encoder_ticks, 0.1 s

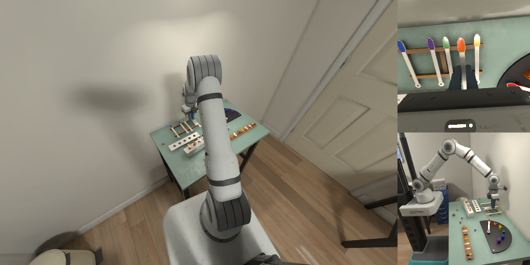R joints 10 44 90 0 46 -22, 650 -100 57, 0 0 -100, 21 -98 0, 9. Torso joints 478. Camera -4 120 706, 60 -25 -76, -39 -92 0
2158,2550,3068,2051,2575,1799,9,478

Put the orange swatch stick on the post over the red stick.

2182,2522,3046,2050,2625,1725,0,478
